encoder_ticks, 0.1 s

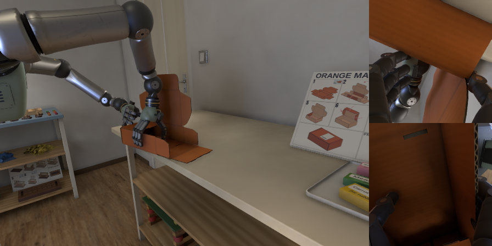R joints 102 8 -122 84 -64 25 -16, 515 -47 29, -17 -1 -98, -98 -1 17, 99, tips 0 -61 143, 23 53 147, 0 56 147, -23 57 146. L joints 85 53 -127 90 18 48 0, 547 112 93, 4 -98 -21, 94 11 -32, 87, tips 0 64 141, 23 -44 148, 0 -40 146, -23 -40 146. Torso joints 702. Base. Camera 127 -892 326, 54 81 -24, 82 -57 -7
3214,2141,660,3003,1318,2330,1870,99,0,-61,143,23,53,147,0,56,147,-23,57,146,3013,2646,609,3072,2256,2589,2052,87,0,64,141,23,-44,148,0,-40,146,-23,-40,146,702,0,0,2048

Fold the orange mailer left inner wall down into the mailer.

3203,2128,650,2970,1310,2363,1853,84,0,-55,145,23,53,147,0,56,147,-23,53,147,3003,2642,601,3071,2259,2577,2029,69,0,52,147,23,-36,148,0,-41,146,-23,-40,146,701,0,0,2048
